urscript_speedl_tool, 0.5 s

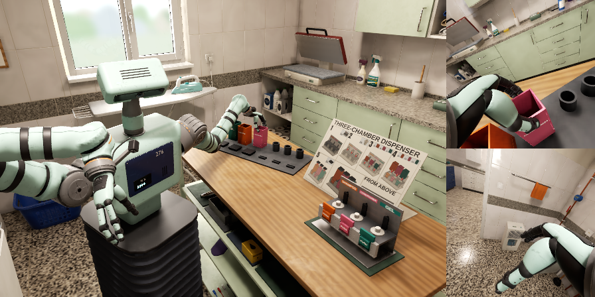R -213 421 534, 46 88 -12, -6 -11 -99, 81, tips 13 -10 103, 18 89 104, 3 90 105. L 187 645 1603, 27 94 -22, -64 0 -77, 47, tips 15 -8 104, 17 -68 106, 3 -68 106. Base. Camera 760, -1 43 90, 100 3 0

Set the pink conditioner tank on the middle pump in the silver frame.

speedl(in_tool([-0.001, 0.000, -0.001, 0.00, 0.00, 0.00]), a=5) # right
rq_move(0) # right
set_thumb([0.000, 0.000, 0.000]) # right
set_index([0.000, 0.000, 0.000]) # right
set_middle([0.000, 0.000, 0.000]) # right
speedl(in_tool([0.132, 0.035, -0.120, -0.02, 0.00, 0.05]), a=5) # left
rq_move(152) # left
set_thumb([0.000, 0.000, 0.000]) # left
set_index([0.000, 0.000, 0.000]) # left
set_middle([0.000, 0.000, 0.000]) # left
set_base([0.000, 0.000, 0.000])
